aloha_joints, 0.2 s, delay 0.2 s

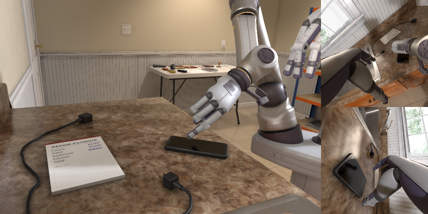R joints -9 17 136 -129 49 84, 529 -259 65, 29 -64 -71, 94 33 9, 59, tips 17 -4 137, 27 106 139, 6 37 99, -11 31 88. L joints -47 20 92 -33 51 33, 463 -27 230, 0 0 -100, -90 43 0, 106, tips 17 12 136, 28 -115 137, 6 -116 138, -18 -116 134. Camera 1052 44 298, -75 -59 -30, -63 78 3
[-0.824, 0.348, 1.599, -0.572, 0.887, 0.576, 1.00, 0.017, 0.012, 0.136, 0.028, -0.115, 0.137, 0.006, -0.116, 0.138, -0.018, -0.116, 0.134, -0.156, 0.305, 2.377, -2.252, 0.858, 1.460, 0.56, 0.017, -0.004, 0.137, 0.027, 0.106, 0.139, 0.006, 0.037, 0.099, -0.011, 0.031, 0.088]

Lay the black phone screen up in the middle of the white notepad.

[-0.824, 0.348, 1.599, -0.572, 0.887, 0.576, 1.00, 0.017, 0.012, 0.136, 0.028, -0.115, 0.137, 0.005, -0.116, 0.138, -0.018, -0.116, 0.134, -0.169, 0.371, 2.398, -2.280, 0.925, 1.542, 0.55, 0.017, -0.004, 0.138, 0.027, 0.106, 0.139, 0.005, 0.037, 0.099, -0.011, 0.031, 0.088]
